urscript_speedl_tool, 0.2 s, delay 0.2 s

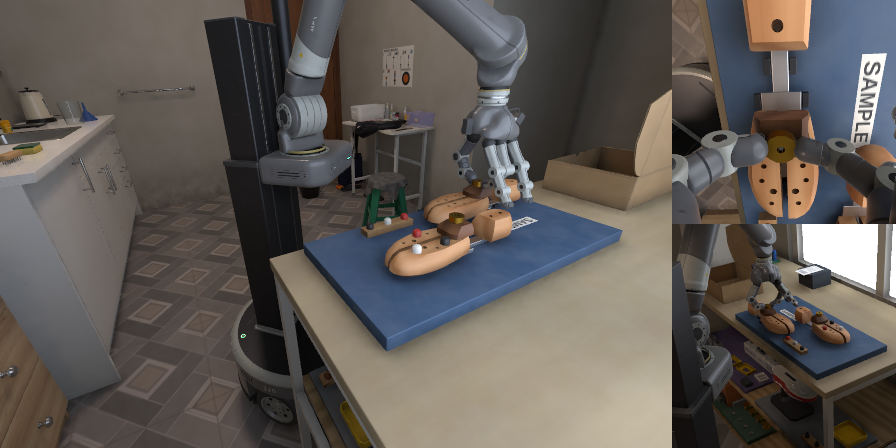R 320 251 699, 0 100 0, 38 0 -93, 21, tips 0 -26 157, 30 102 173, 0 18 160, -30 106 172. Base. Camera 343, -2 43 90, 100 5 0

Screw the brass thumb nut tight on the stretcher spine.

speedl(in_tool([-0.004, -0.003, 0.000, 0.01, 0.00, 1.90]), a=5)
rq_move(245)
set_thumb([0.000, 0.000, 0.000])
set_index([0.000, 0.000, 0.000])
set_middle([0.000, 0.000, 0.000])
set_ring([0.000, 0.000, 0.000])
set_base([0.000, 0.000, 0.00])
